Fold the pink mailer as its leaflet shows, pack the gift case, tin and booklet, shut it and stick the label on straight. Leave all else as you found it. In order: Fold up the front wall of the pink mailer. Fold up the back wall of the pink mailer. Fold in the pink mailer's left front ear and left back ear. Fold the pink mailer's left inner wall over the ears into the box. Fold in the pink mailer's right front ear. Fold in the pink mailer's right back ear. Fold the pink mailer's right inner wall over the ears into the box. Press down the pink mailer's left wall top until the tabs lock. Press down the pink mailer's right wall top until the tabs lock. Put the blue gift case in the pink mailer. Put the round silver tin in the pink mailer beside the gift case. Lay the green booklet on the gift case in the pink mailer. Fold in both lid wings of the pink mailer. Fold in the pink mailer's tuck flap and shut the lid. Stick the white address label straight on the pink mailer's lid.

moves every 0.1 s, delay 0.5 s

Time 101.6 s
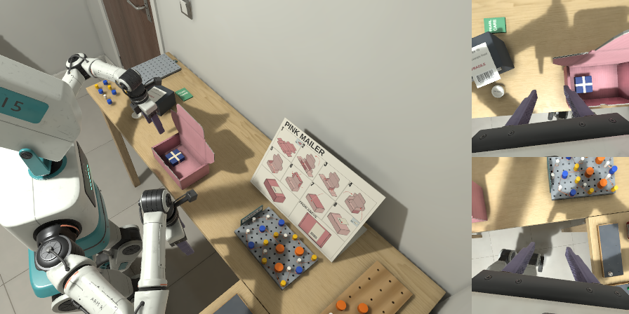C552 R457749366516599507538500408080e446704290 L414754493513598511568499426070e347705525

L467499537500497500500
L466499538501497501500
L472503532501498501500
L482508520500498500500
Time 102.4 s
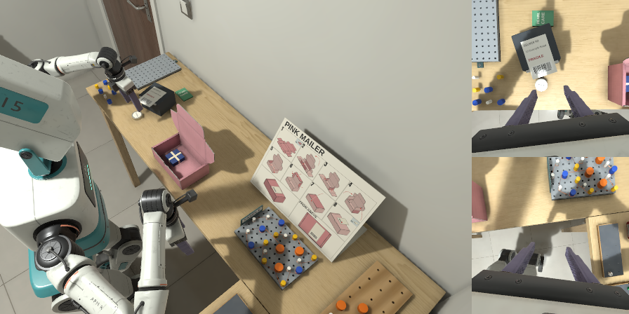C552 R457749366516599507538500408080e446704290 L387753524512598512572500431070e309708520

L500502500
hold
hold
L503522505
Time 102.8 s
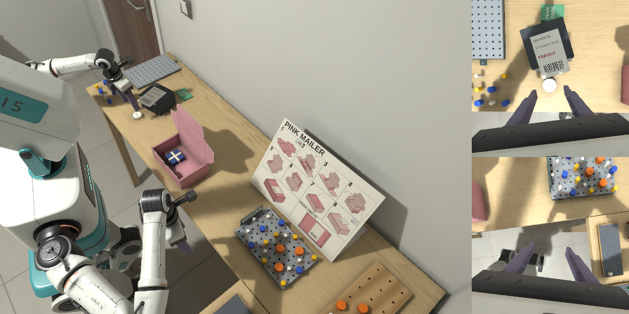C552 R457749366516599507538500408080e446704290 L383759528512599512573499432070e302708517

L505542509
L504540507e501503501
L502529503
L500515500
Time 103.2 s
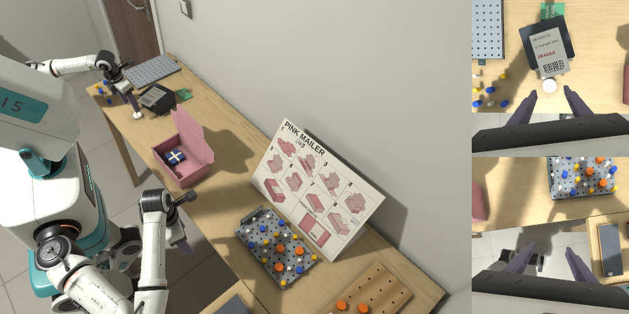C552 R457749366516599507538500408080e446704290 L384760528512598512573500432070e302708517

hold
hold
L500499500500500500473
hold
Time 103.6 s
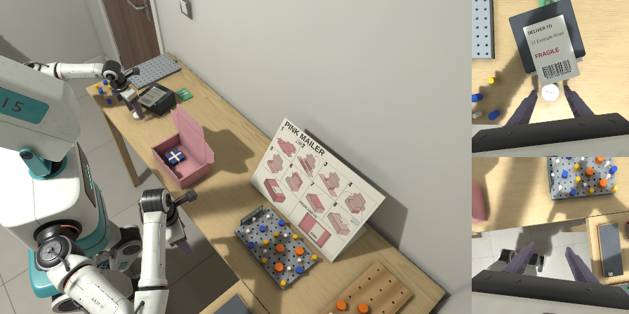C552 R457749366516599507538500408080e446704290 L385775531512599512573500432070e302709517

hold
hold
hold
hold
hold
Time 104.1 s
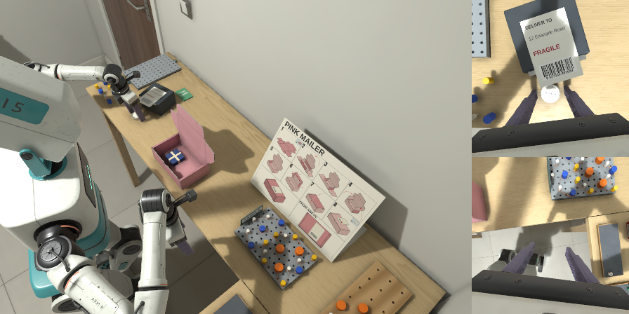C552 R457749366516598507538500408080e446704290 L385778531512599512573500432070e302709517

L500500500500500500494
L501497500
L501479500
L500462500
L499472500
L500491500
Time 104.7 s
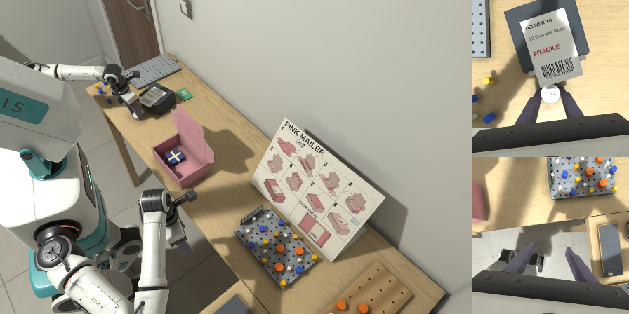C552 R457749366516599507538500408080e446704290 L385777531512599512573500432047e302709517

hold
hold
L499491500
L500481500
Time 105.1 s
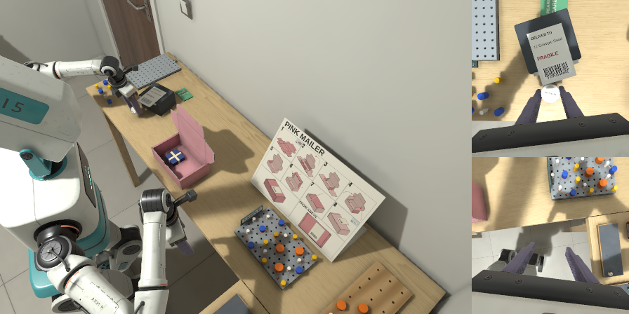C552 R457749366516598507538500408080e446704290 L385766531512598512573500432047e302709517

L502475499
L503476496
L511484486500501500500
L521494476
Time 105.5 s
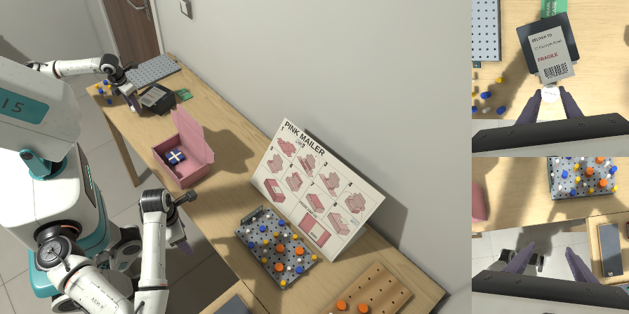C552 R457749366516599507538500408080e446704290 L385765531512599512573500432047e303709517

L529499467500502500500
L533500460500502500500e539497512
Re499497500 L533499460500502500500e543494511
L532499462500502500500e543493508
